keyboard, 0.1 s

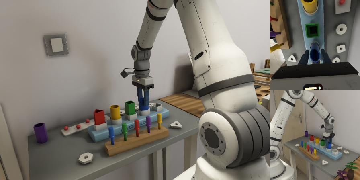R 21 313 787, 0 100 0, -51 0 86, 41. Base. Camera 409, -2 31 95, 100 6 0

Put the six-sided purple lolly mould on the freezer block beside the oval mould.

> r12
